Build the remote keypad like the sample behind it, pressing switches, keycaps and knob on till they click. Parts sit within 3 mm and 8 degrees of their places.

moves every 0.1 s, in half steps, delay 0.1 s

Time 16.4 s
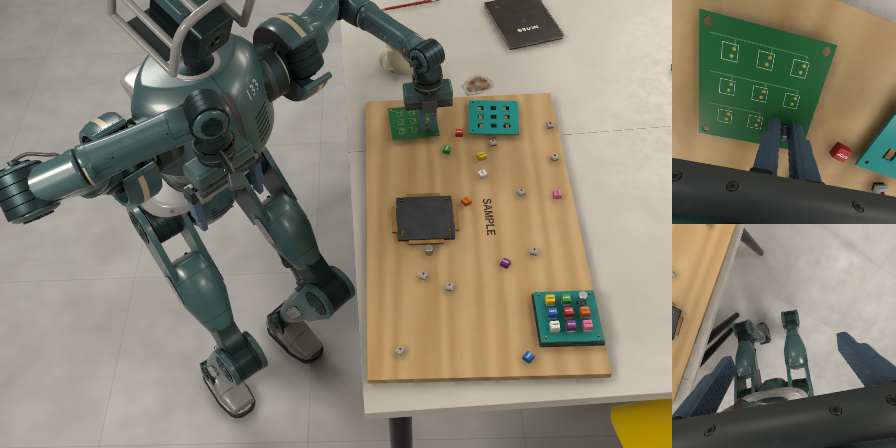C550 R438779490501600500425501433110e367738466 L531864622500600500600500506011e478805676

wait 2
L498478501
L498460496
L500460474e525498494
L503468445503502501500e555496487
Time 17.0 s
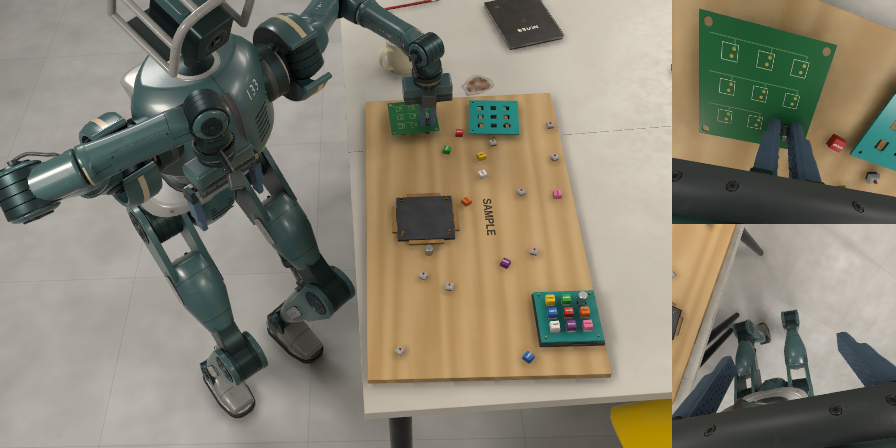C550 R437779490501600500425501433110e367738466 L531857618500600500600500506011e480804676

L504478412e589486475
L502486388500502500500e611476459
L501490376498504501500e625464440
L503490375497504499500e625442425
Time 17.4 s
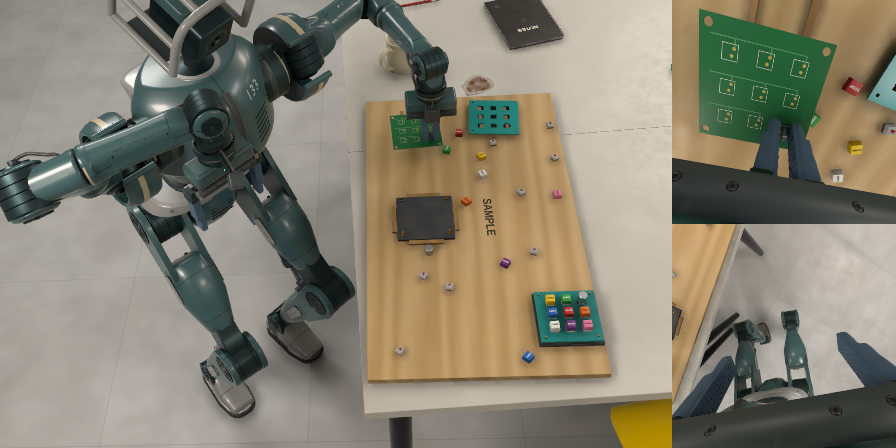C550 R438779490501600500425501433110e367738466 L532854597500600500600500504011e503799667

L502490373497504499500
L501492369498504501500
L501492369
L502490371498504501500
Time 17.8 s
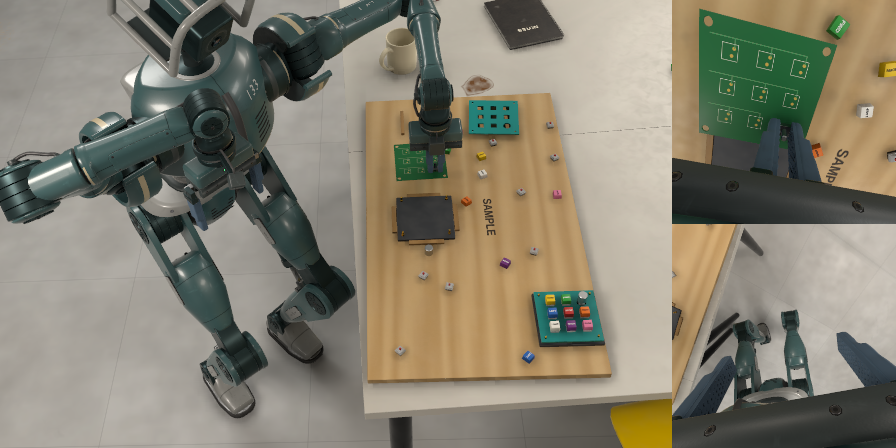C550 R438779490501600500425501433110e367738466 L532853570500600500600500502011e528783643

L501490380
L501494391497502499500
L502504423
L503510455
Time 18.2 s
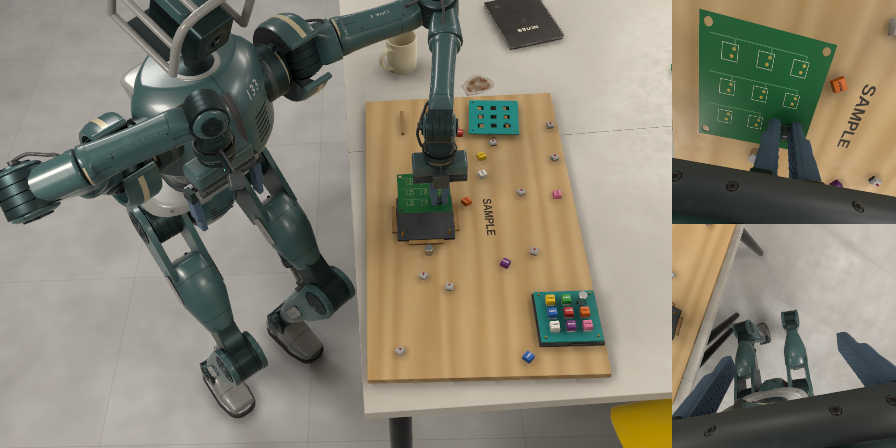C550 R438779490501600500425501433110e367738466 L532852547501600500600499500011e537776620

L502508480
hold
hold
hold
L500514500500502500500
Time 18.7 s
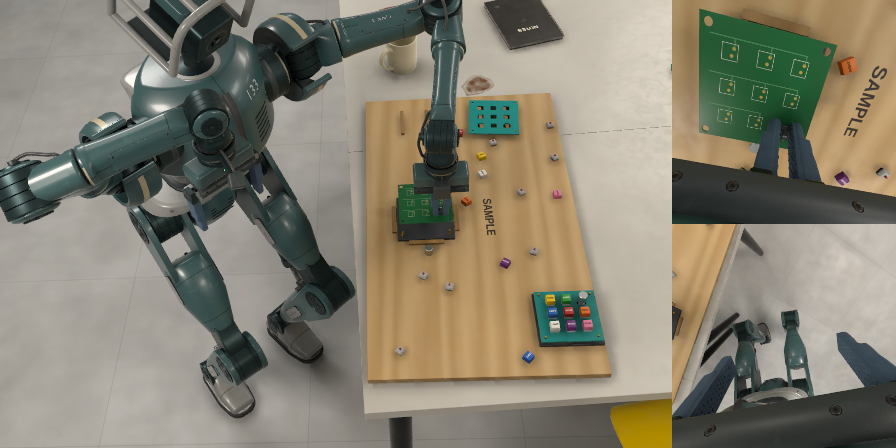C550 R438779490501600500425501433110e367738466 L533853545501600499600499500011e538776617

L500528500
L500534500500502500500
L500530500
L500524500
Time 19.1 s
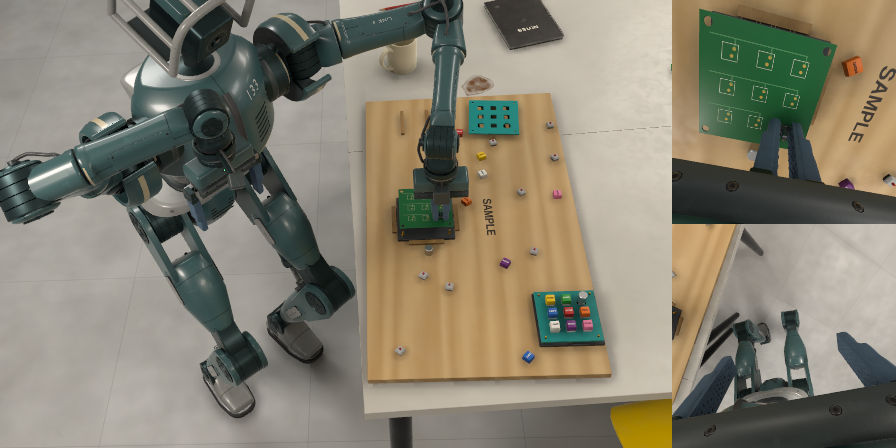C550 R438779490501600500425501433110e367738466 L533859545501600499600499498011e538779616

L500520500
L500516500
L500514500
L500512500
